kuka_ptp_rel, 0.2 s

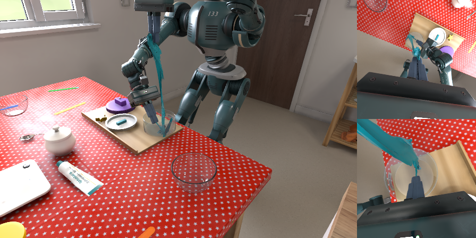R joints 68 -9 -62 36 -99 62 -50, 592 149 789, 8 62 -78, 99 -13 0, 0. L joints 113 18 -91 50 102 -106 -138, 582 161 1079, 5 1 -100, 15 -99 0, 0. Torso joints 295. Base. Camera 1056 683 1196, -65 -58 -50, -67 74 0

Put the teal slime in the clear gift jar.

R: PTP_REL {A1 0.11, A2 0.61, A3 -0.03, A4 1.07, A5 -0.01, A6 0.37, A7 0.61}
R: GRIP(2.3)
L: PTP_REL {A1 1.07, A2 -0.28, A3 0.42, A4 -0.44, A5 -0.72, A6 -0.17, A7 -0.25}
L: GRIP(2.9)
